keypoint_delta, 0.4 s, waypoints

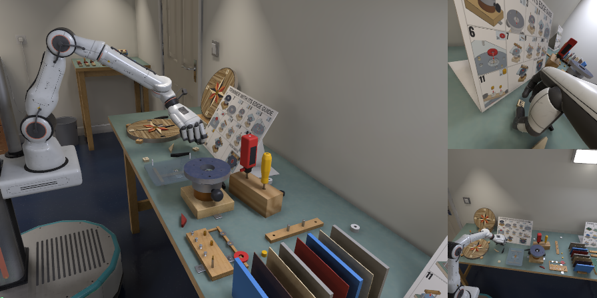R -108 586 1341, 15 99 5, 74 -8 -67, 15, tips 24 41 155, 25 93 157, 9 62 105, -14 57 94, -30 55 84. Base. Camera 1434, 2 41 91, 100 -4 0

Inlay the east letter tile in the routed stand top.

R506516487504499496497500502t500500500i500500500m500500500r500500499l500501500 B500500500
